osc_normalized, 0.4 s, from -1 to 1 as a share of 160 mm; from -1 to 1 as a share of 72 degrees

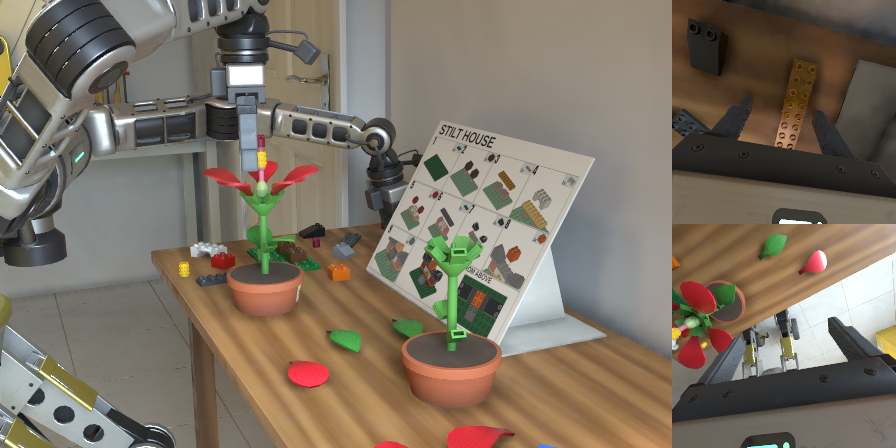R 363 -177 280, 0 0 -100, 0 -100 0, 110. L 657 248 27, 22 5 -97, 23 -97 0, 79. Base. Camera 338 -1297 475, 12 96 -26, 99 -13 -2

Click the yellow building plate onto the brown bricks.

[0.000, 0.000, 0.000, 0.000, 0.000, 0.000, -1.00, 0.000, 0.000, -0.064, 0.000, 0.000, 0.000, -0.44, 0.000, 0.000, 0.000]
